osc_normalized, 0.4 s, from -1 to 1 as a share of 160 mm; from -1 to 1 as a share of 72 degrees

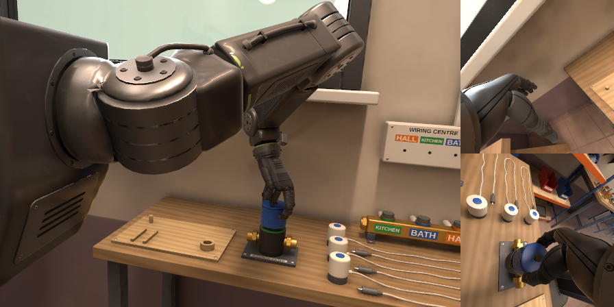R 500 -336 109, 15 15 -98, -72 -66 -21, 54, tips 13 6 105, 20 73 105, 5 72 105, -9 36 47, -18 35 43. L 544 164 259, 0 0 -100, -100 0 0, 81, tips 13 10 103, 18 -89 104, 3 -90 105, -11 -90 102, -24 -88 86. Base. Camera -262 -338 387, 97 14 -20, 15 -99 5

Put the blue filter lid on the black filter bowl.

[0.002, -0.003, 0.006, -0.003, 0.003, 0.014, -0.29, -0.013, -0.117, 0.008, 0.007, 0.072, 0.011, -0.001, 0.057, 0.008, 0.000, 0.000, 0.000, 0.000, 0.000, 0.000, 0.000, 0.000, 0.000, 0.000, 0.000, 0.000, -1.00, 0.000, 0.000, 0.000, 0.000, 0.000, 0.000, 0.000, 0.000, 0.000, 0.000, 0.000, 0.000, 0.000, 0.000, 0.000, 0.000, 0.000, 0.000]
